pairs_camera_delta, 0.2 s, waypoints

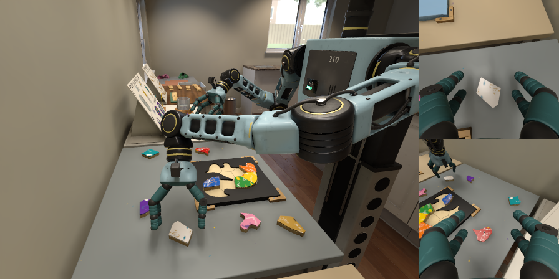R -25 -107 881, -53 78 -35, -77 -26 58, 79, tips 19 -48 131, 19 48 131, -19 48 131, -19 -48 131. L -69 184 484, 2 99 -16, -100 1 -4, 84, tips 19 50 131, 19 -50 131, -19 -50 131, -19 50 131. Base. Camera 422, 1 -91 -41

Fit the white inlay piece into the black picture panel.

R: position x=+0 y=+0 z=+0 grip=+1 thumb thumb_x=+0 thumb_y=+0 thumb_z=+0 index index_x=+0 index_y=+0 index_z=+0 middle middle_x=+0 middle_y=+0 middle_z=+0 ring ring_x=+0 ring_y=-1 ring_z=+0 | L: position x=+0 y=+1 z=+1 rotation rx=-0.1 ry=+0.0 rz=+0.1 grip=+1 thumb thumb_x=+0 thumb_y=+0 thumb_z=+0 index index_x=+0 index_y=+0 index_z=+0 middle middle_x=+0 middle_y=-1 middle_z=+0 ring ring_x=+0 ring_y=+0 ring_z=+0 | base forward=+0 left=+0 turn_left=+0.0
